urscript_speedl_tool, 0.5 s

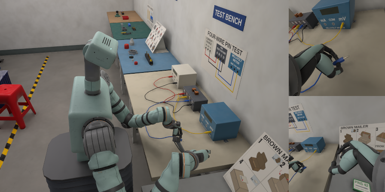R 200 654 635, -4 61 79, 100 0 4, 17, tips 14 19 90, 14 60 91, 6 37 62. L 180 833 890, 17 90 -41, -53 -26 -81, 1, tips 14 -28 90, 17 -46 91, 6 -37 53. Base. Camera 1709, 0 52 85, 100 1 0

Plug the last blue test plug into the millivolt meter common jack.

speedl(in_tool([0.000, 0.000, 0.000, 0.00, 0.00, 0.00]), a=5) # right
rq_move(200) # right
set_thumb([0.000, 0.000, 0.000]) # right
set_index([0.000, 0.000, 0.000]) # right
set_middle([0.000, 0.000, 0.000]) # right
speedl(in_tool([0.006, -0.136, -0.020, 0.06, 0.15, -0.71]), a=5) # left
rq_move(255) # left
set_thumb([0.001, -0.002, -0.001]) # left
set_index([0.001, 0.002, -0.002]) # left
set_middle([0.000, 0.000, 0.000]) # left
set_base([0.000, 0.000, 0.000])
